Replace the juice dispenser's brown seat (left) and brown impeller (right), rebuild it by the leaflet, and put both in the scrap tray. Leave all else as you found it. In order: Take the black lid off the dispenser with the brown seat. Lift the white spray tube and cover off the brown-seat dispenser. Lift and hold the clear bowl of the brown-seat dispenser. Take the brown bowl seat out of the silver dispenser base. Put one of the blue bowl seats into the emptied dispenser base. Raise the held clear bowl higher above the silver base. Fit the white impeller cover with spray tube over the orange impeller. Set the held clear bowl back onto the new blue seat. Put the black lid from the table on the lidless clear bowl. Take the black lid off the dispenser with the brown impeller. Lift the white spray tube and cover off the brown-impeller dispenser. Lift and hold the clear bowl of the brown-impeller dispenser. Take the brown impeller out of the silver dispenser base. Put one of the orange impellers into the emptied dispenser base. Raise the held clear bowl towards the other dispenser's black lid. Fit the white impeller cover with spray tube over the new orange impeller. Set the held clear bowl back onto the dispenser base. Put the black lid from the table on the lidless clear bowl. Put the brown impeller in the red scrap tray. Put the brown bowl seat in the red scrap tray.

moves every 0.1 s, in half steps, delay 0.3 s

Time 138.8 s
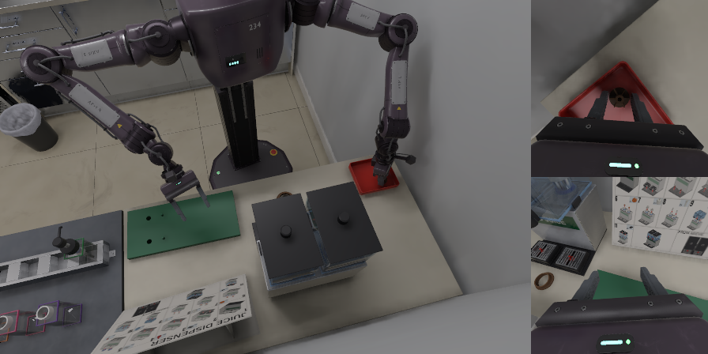C563 R439722333542566437416500445075e351634405 L611764383524596485449500414051e597650452

L489450506
L473446505500502500500e506474509
L453452499500506500500e504474501
L429464490500516500500e500486492
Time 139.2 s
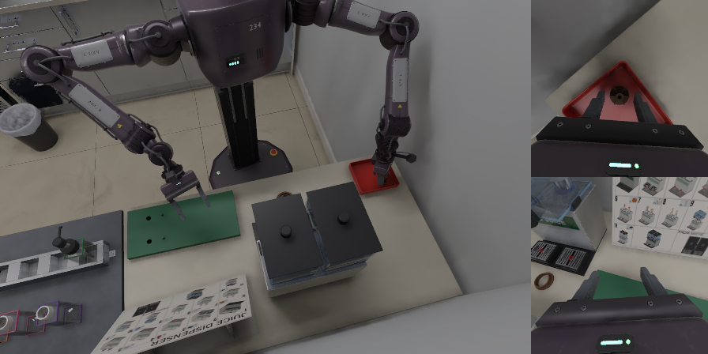C563 R439721333542566437416500445075e351634405 L610759384524596485449500414051e599648455

L407478483502526500500
L400486480500532500500
L400490482500536500530
L402494482500538500500
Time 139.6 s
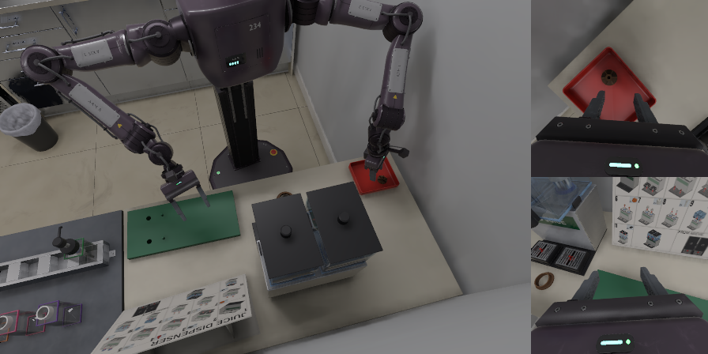C563 R439722333542566437416500445075e351634405 L595751382522596483439500421051e599644454

L407496483500538500500
L409496484500538500500e487500461
L412496482500536500500e483498454
L412496482500536500500
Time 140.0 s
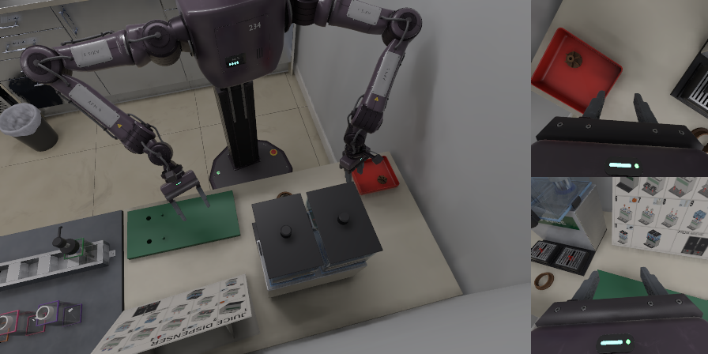C563 R439722333542566437416500445075e351634405 L573749377516596477419500442061e597645448

L412496482500538500500
L409496484500538502500
L409496484500536502500
L405496483500536500500
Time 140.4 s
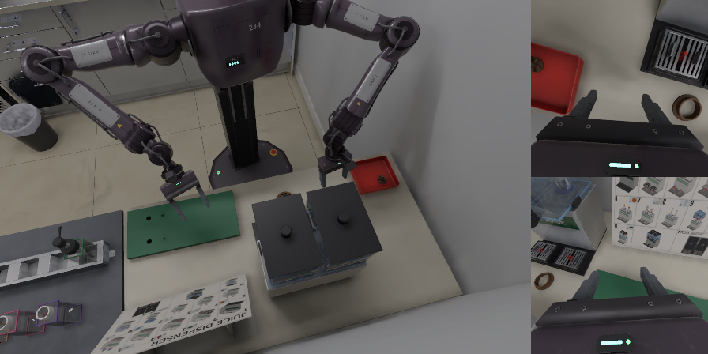C563 R439722333542566437416500445075e351634405 L551749372509596473404501471081e593645438

L400498482500536500500e457502438
L398502481500534500500
L402508480500530500500
L422516482500518500500
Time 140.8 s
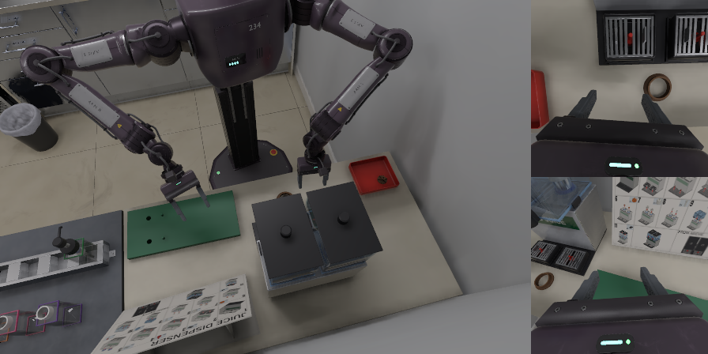C563 R439722333542566437416500445075e351634405 L529748368501596472400500499081e585647426

L447520487500508500500
L475514495
hold
L502498502
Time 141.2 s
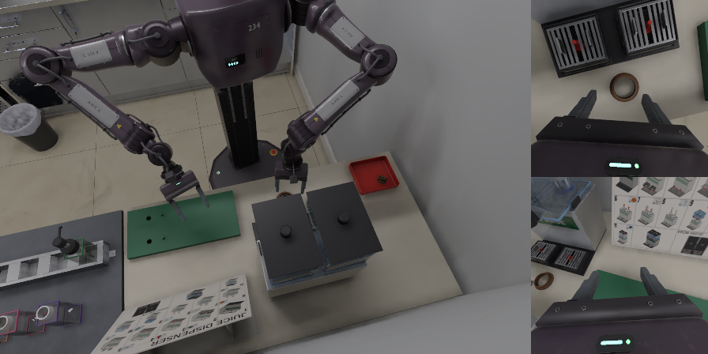C563 R438722333542566437416500445075e351634405 L514752364498596473401501511081e574650415

hold
hold
hold
hold
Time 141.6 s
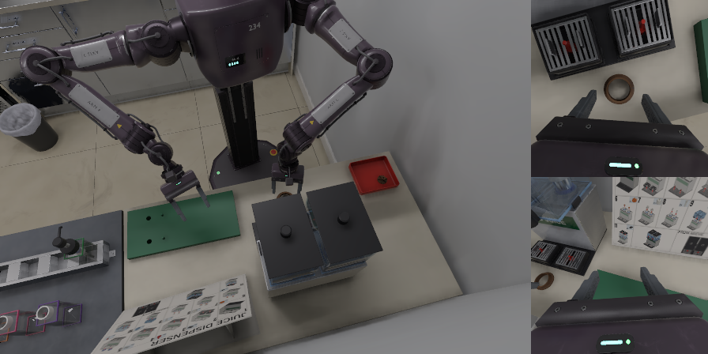C563 R439722333542566437416500445075e351634405 L513752364498596473401501511081e573651415

L504498503
hold
hold
hold
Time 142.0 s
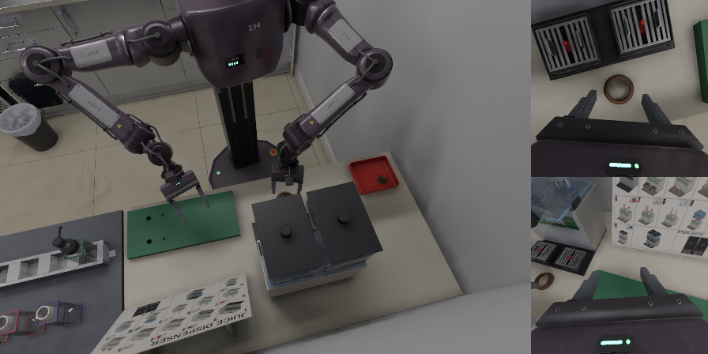C563 R439722333542566437416500445075e351634405 L513752364498596473401501511081e573651415

L500516500
L500532498500502502500
L500538498
L501534496
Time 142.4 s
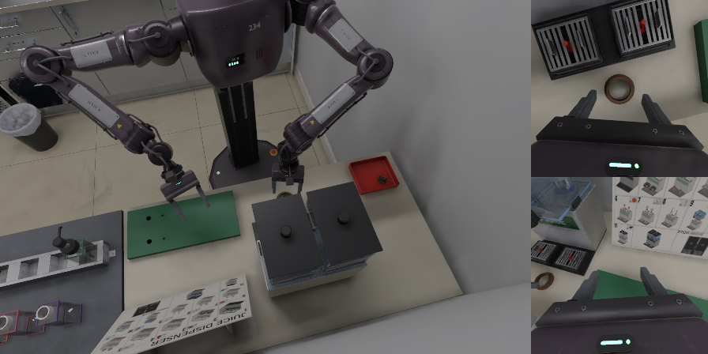C563 R439722333542566437416500445075e351634405 L513754364498596473401501511081e573652415

L501530496
L501526496498500500463
L500516500
L502506502
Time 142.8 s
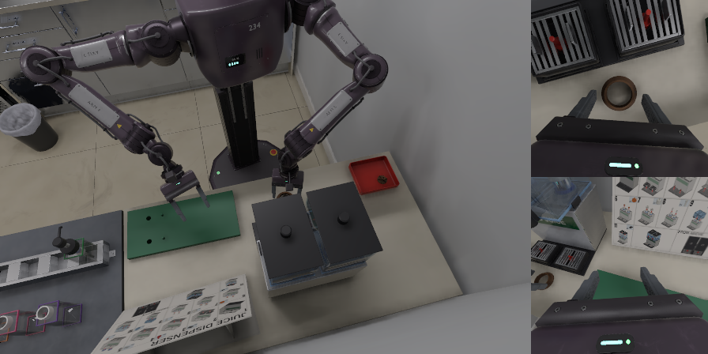C563 R439722333542566437416500445075e351634405 L513762362497596473401500512081e571656415

hold
hold
hold
hold
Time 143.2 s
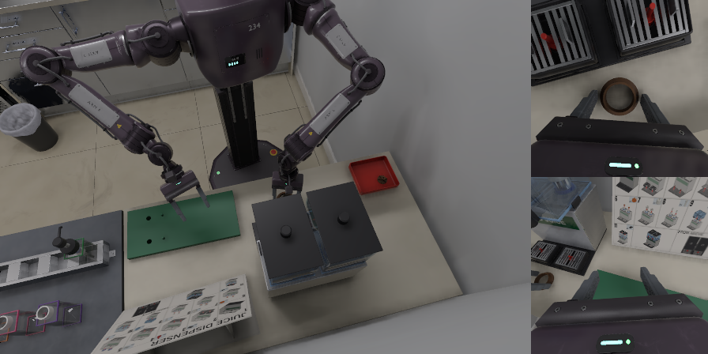C563 R439722333542566437416500445075e351634405 L513764362497596472401500512063e570657415

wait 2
L500478502
L502458502
L515450507500498500500
L530452512500494502500e528466514
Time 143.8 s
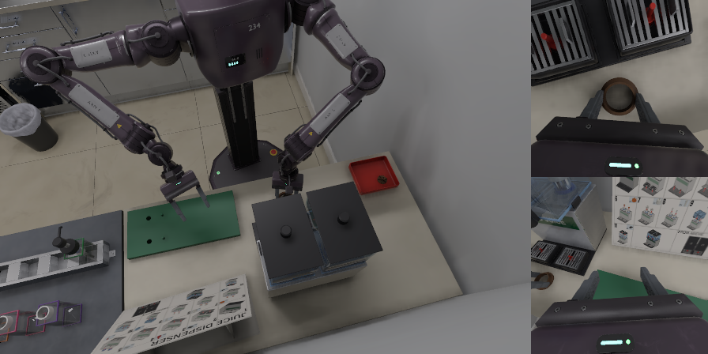C563 R439722333542566437416500445075e351634405 L513764362497596472401500512057e571656415

L555462519500484500500
L576474526500472500500
L584482529500466500500
L584490529500464500500
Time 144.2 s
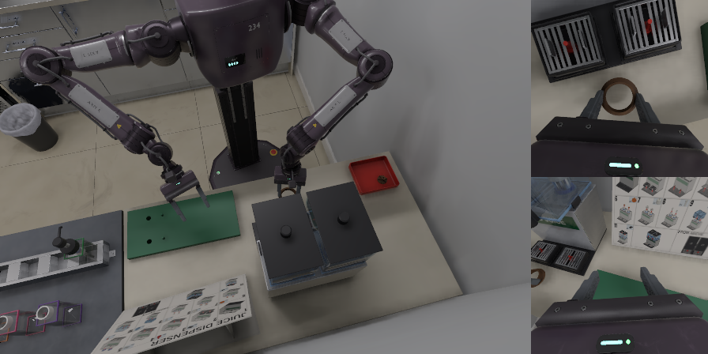C563 R438722333542566437416500445075e351634405 L518753363497596472400500508057e577650418

L582492529500462500500
L578494526500462500500
L576494526500464500500
L574494527502464498500
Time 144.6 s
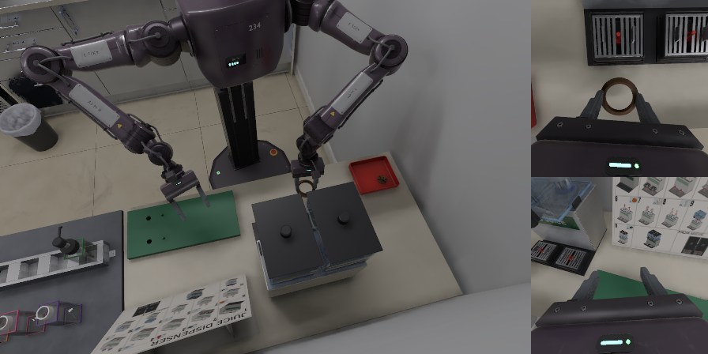C563 R439722333542566437416500445075e351634405 L538750370506596472403499478057e587648430

L574494527500464498500e518490532
L574494527500464500500e516490534
L575494525500462500500e517494536
L576494528500462500500e517494538
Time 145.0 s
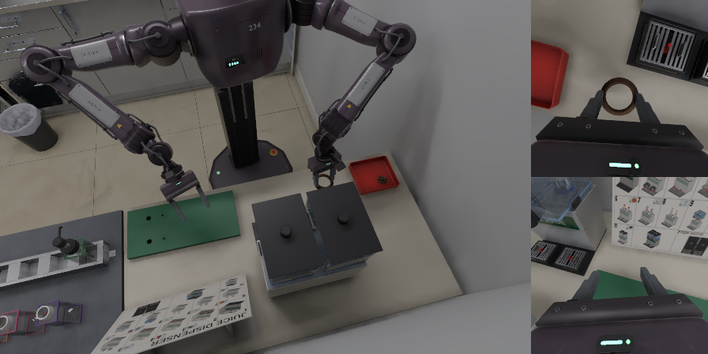C563 R439722333542566437416500445075e351634405 L553749375513596475411500454057e593646439

L582496531500464500500e514494540
L586496529500464500500e514496542
L591500533500464498500e513496539
L593504535500468498500e511496539
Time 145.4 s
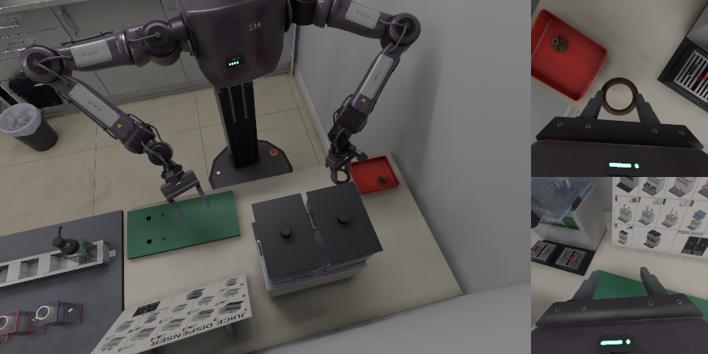C563 R439722333542566437416500445075e351634405 L570748381519596480428500431057e597645448

L580512528500480500500e508498532
L559516520500492500500
L533510511
hold
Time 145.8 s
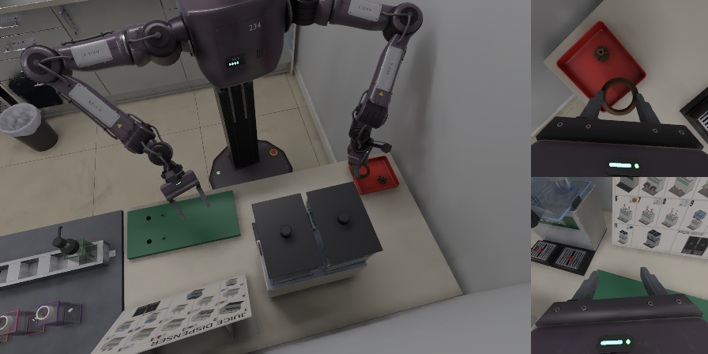C563 R439722333542566437416500445075e351634405 L590748387524596486448500415057e600644457

hold
hold
hold
hold
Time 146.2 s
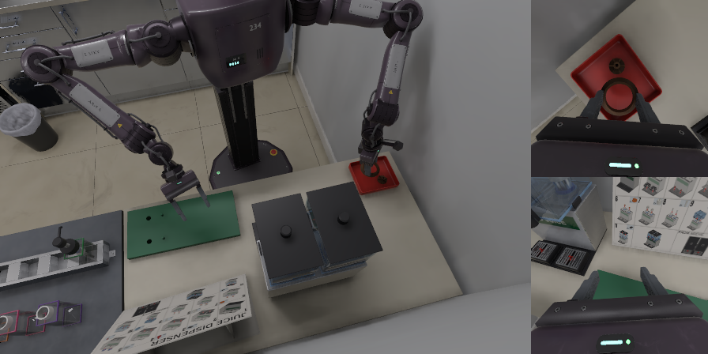C563 R439721333542566437416500445075e351634405 L596751389524596486449500414057e600644459

L498518500
L498538500500500502500
L498546500
L500542500
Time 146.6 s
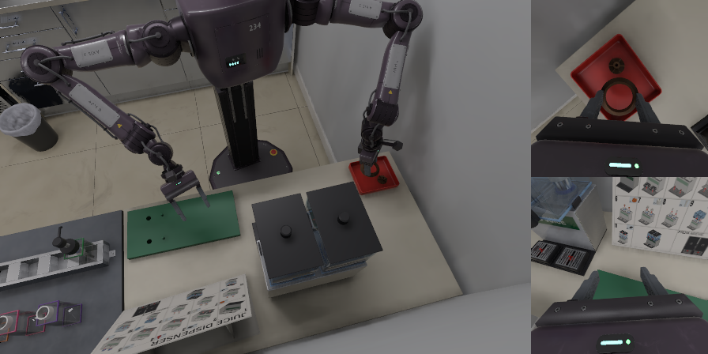C563 R439721333542566437416500445075e351634405 L596754389524596486449500414057e600645458

L500534502
L500524502
hold
L500500502
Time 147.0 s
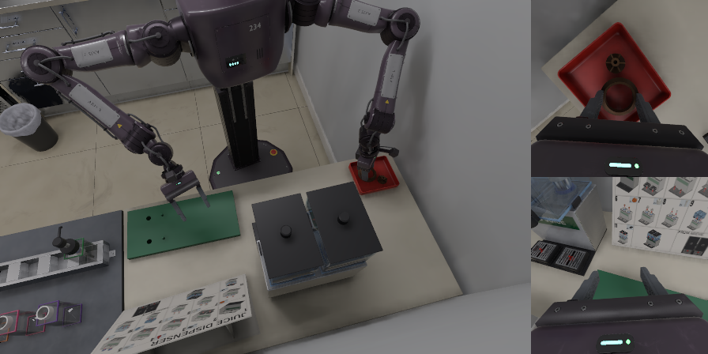C563 R439722333542566437416500445075e351634405 L596762389523596486449500414057e599649455

hold
hold
L500500502500500500516
hold
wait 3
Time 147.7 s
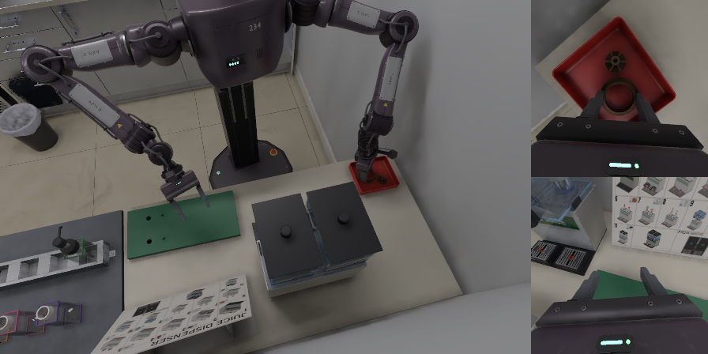C563 R439722333542566437416500445075e351634405 L596763389524596486449500414057e598650455

hold
L498486502
L491466504498502500500
L483448505498504498500
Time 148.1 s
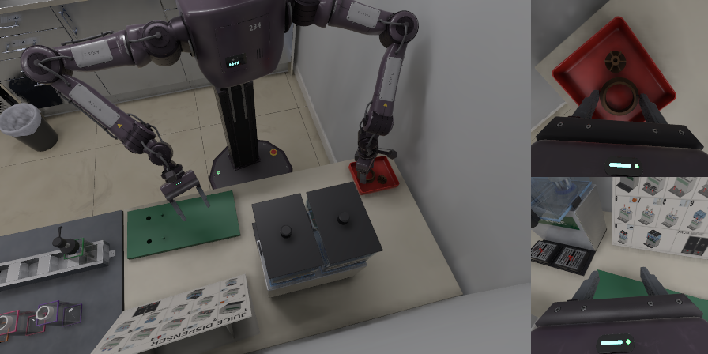C563 R439722333542566437416500445075e351634405 L596764389523596486449500414073e598650455

L473436505497506495500
L463430501495510493500
L453430499495514493500e503474505
L447432498494516491500
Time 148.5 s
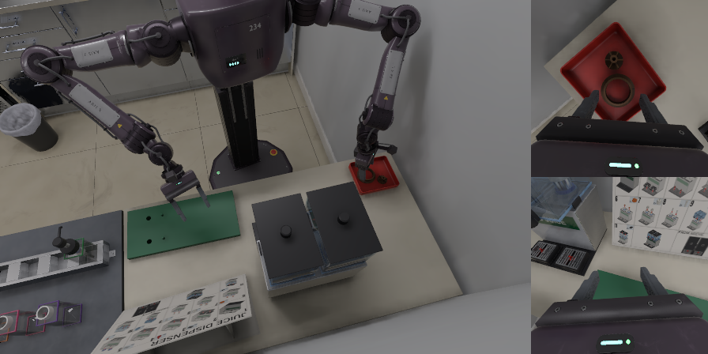C563 R439721333542566437416500445075e351634405 L592753389525596484447499415073e600646459

L446434495494516491500
L454442497496514491500
L465454499495512493500
L478472500
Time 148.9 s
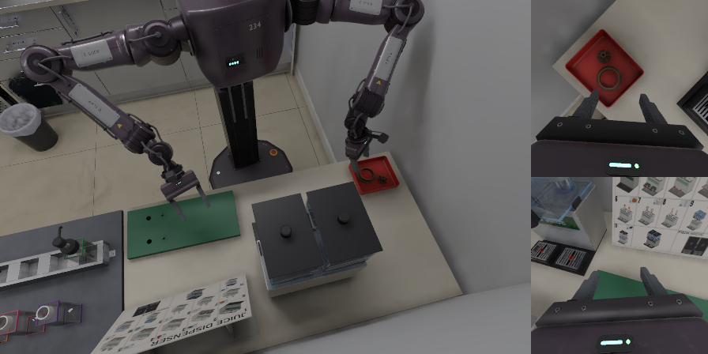C563 R439722333542566437416500445075e351634405 L581738388529593476437499422073e600641460

L492488500500502498500
hold
hold
hold
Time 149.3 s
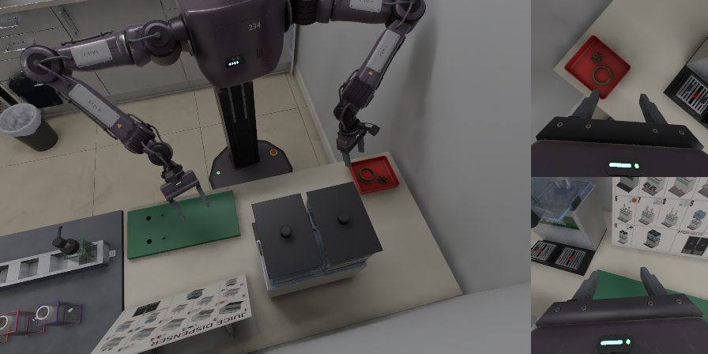C563 R439722333542566437416500445075e351634405 L576731388531591473433500426073e600639459

hold
hold
L499500504
hold
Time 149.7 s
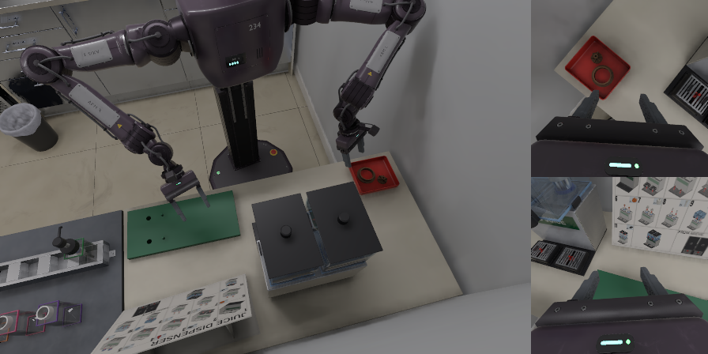C563 R439722333542566437416500445075e351634405 L576731388531591473433501426073e600639458

hold
hold
hold
hold
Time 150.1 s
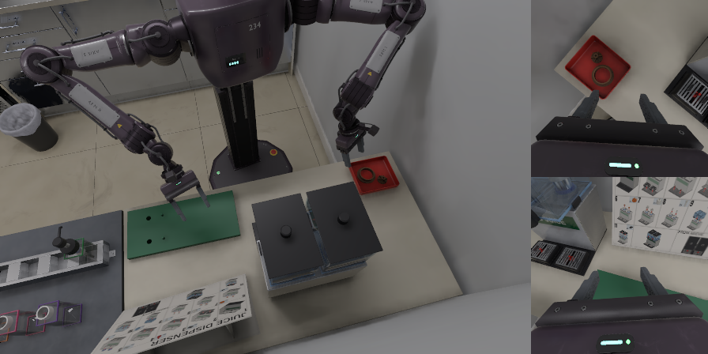C563 R439722333542566437416500445075e351634405 L576731388531591473433501426073e600639459

hold
hold
hold
hold
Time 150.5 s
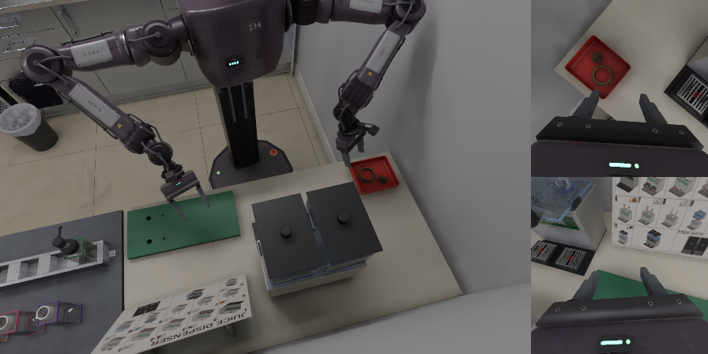C563 R439722333542566437416500445075e351634405 L576731388531591473433501426073e600639459

done
